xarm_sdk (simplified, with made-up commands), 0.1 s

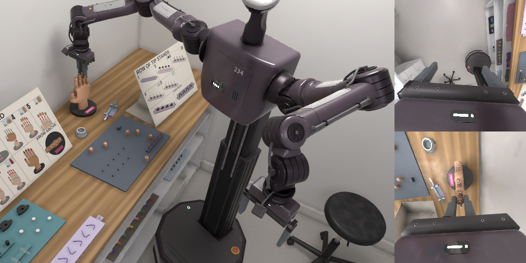R 260 -713 1055, 0 0 -100, 28 -96 0, 17. L 472 410 1325, 0 0 -100, 0 -100 0, 110. Base. Camera 1032 569 2064, -60 -44 -66, -69 71 15
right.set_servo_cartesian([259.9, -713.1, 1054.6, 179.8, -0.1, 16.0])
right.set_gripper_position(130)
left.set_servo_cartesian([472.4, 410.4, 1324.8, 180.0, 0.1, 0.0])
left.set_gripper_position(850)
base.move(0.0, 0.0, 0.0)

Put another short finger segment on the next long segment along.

right.set_servo_cartesian([260.0, -712.7, 1047.4, 179.9, -0.2, 16.0])
right.set_gripper_position(2)
left.set_servo_cartesian([472.3, 410.5, 1324.8, 179.9, 0.0, 0.0])
